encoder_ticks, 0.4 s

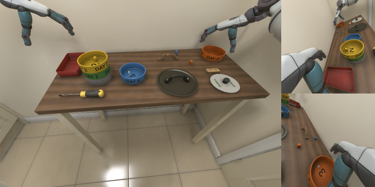R joints 122 30 -74 46 105 -72 -48, 1000 -228 72, 0 1 -100, 50 87 1, 119, tips 21 -30 142, 30 146 143, 6 146 144. L joints 11 91 40 101 108 -72 -24, 639 553 172, 0 0 -100, -81 58 0, 119, tips 21 30 142, 30 -146 143, 6 -146 144. Torso joints 290. Base. Camera 250 22 396, 62 18 -76, 28 -96 0
3436,2388,1208,2572,3244,1230,1503,119,21,-30,142,30,146,143,6,146,144,2178,3079,2507,3198,3280,1233,1775,119,21,30,142,30,-146,143,6,-146,144,290,0,0,2048

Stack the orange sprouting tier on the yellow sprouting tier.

3435,2381,1209,2556,3241,1231,1492,119,21,-30,142,30,146,143,6,146,145,2178,3079,2507,3197,3281,1234,1775,119,21,30,142,30,-147,142,6,-146,144,290,0,0,2048
